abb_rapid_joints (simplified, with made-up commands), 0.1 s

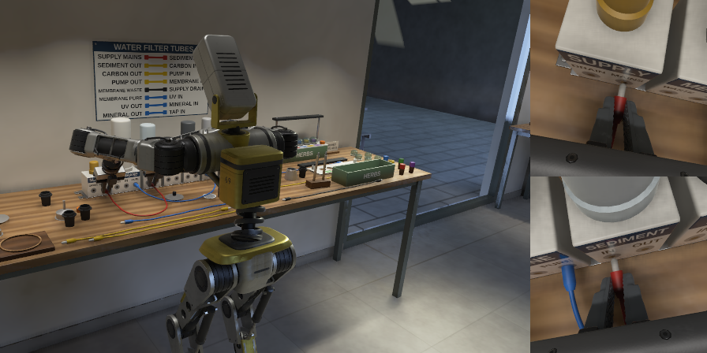R joints 87 -2 -110 57 -111 58 -109, 613 30 40, 50 0 -86, 0 -100 0, 13. L joints 92 37 -114 80 -111 47 -124, 617 226 41, 50 0 -87, 0 -100 0, 13. Torso joints 377. Base. Camera -1174 802 727, 75 -58 -31, -59 -80 7
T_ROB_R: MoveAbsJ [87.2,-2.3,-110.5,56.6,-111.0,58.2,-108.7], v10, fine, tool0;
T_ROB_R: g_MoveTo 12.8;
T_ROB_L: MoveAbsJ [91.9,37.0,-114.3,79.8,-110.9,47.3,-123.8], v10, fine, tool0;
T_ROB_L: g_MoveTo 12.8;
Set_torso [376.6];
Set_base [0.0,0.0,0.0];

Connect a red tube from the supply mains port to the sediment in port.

T_ROB_R: MoveAbsJ [86.8,-3.1,-110.1,54.1,-110.0,58.2,-110.7], v100, fine, tool0;
T_ROB_R: g_MoveTo 0.4;
T_ROB_L: MoveAbsJ [91.6,36.6,-114.1,78.9,-111.0,46.7,-123.9], v40, fine, tool0;
T_ROB_L: g_MoveTo 0.4;
Set_base [0.1,0.0,0.0];
